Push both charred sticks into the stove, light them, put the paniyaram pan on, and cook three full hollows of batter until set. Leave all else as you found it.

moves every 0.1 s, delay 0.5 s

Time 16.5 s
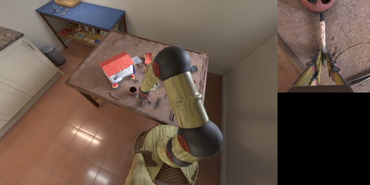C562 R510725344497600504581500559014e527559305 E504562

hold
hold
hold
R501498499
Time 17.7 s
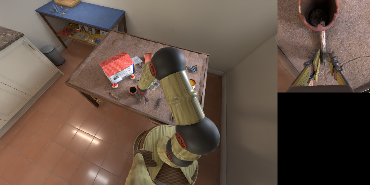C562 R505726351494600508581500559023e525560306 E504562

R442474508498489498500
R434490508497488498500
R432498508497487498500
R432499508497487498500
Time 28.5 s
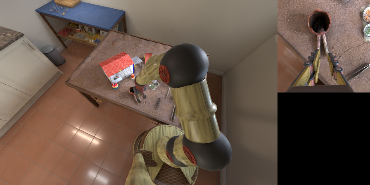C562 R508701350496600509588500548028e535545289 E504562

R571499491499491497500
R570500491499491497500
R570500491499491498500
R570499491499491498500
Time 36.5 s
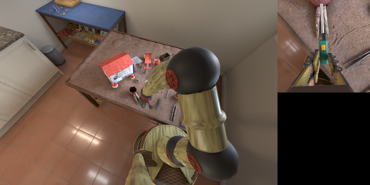C562 R512715331497600507586499550023e529550292 E504562

R500502502
R500507504499500500500
R500509504
R499509504
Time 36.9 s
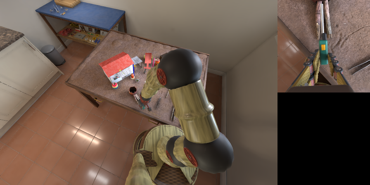C562 R511720331495600508587500550023e528552294 E504562

R498507504
R497504506
R496501507
R497500506500500500511
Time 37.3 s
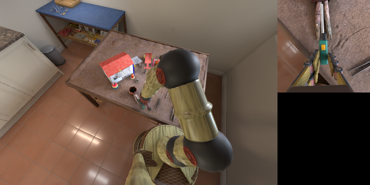C562 R511722333495600507587500550023e528555297 E504562

hold
R500498501
hold
hold
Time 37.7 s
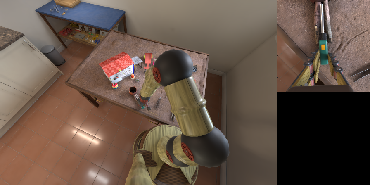C562 R509725335495600507587500550023e526557299 E504562

hold
hold
hold
hold
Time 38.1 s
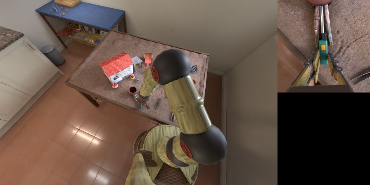C562 R509725336495600507587500550024e526558300 E504562

hold
R502498499
hold
hold
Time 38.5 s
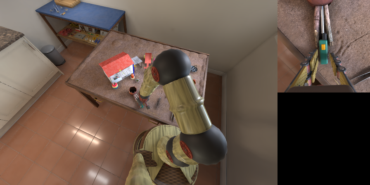C562 R509725337495600507587500550034e526558300 E504562

hold
R501494498
R500488498
R494483501
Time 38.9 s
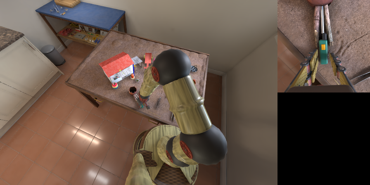C562 R509725337495600507587500550034e526558300 E504562

R487483504
R482488507
R482496506
R488502505
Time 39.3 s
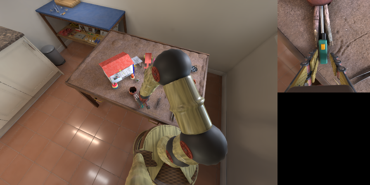C562 R509724336495600507587500550034e527556298 E504562

R495504502
R500505500
R500505499501500501500
R500505499
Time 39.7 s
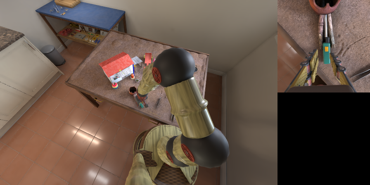C562 R503719339496600507587500550034e524554297 E504562

R500504499
hold
hold
hold
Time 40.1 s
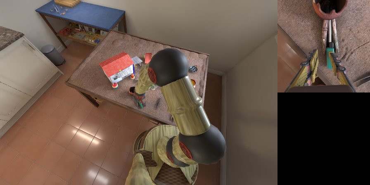C562 R501721340496600507587500550034e523556299 E504562

hold
hold
hold
hold
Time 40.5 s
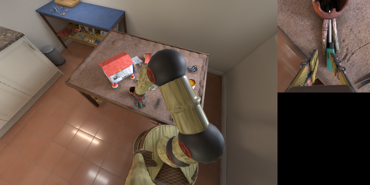C562 R501722340495600508587500550034e522557299 E504562

hold
hold
hold
hold
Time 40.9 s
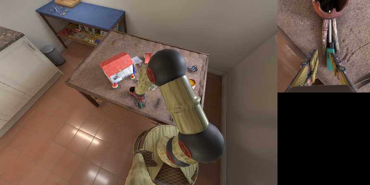C562 R501722340496600508587500550034e522557299 E504562

hold
hold
hold
hold
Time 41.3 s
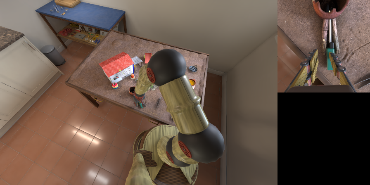C562 R501722340496600508587500550034e522557299 E504562

hold
hold
hold
hold
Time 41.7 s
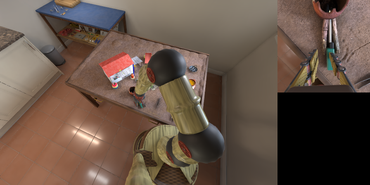C562 R501722340496600508587500550034e522557299 E504562

hold
hold
hold
hold
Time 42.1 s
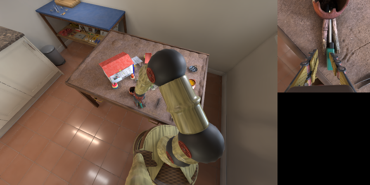C562 R501722340496600508587500550034e522557299 E504562

hold
hold
hold
hold
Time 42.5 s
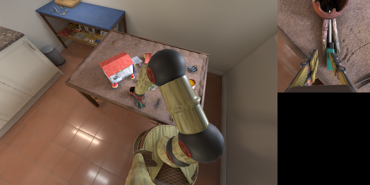C562 R501722340496600508587500550034e522557299 E504562

hold
hold
hold
hold
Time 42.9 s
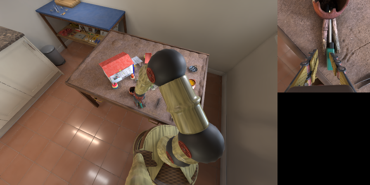C562 R501722340496600508587500550034e522557299 E504562

hold
hold
hold
hold
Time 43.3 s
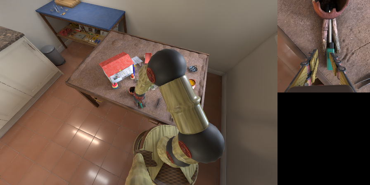C562 R501722340496600508587500550034e522557299 E504562

hold
hold
hold
hold
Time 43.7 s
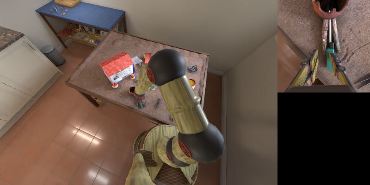C562 R501722340496600508587500550034e522557299 E504562

hold
hold
hold
hold
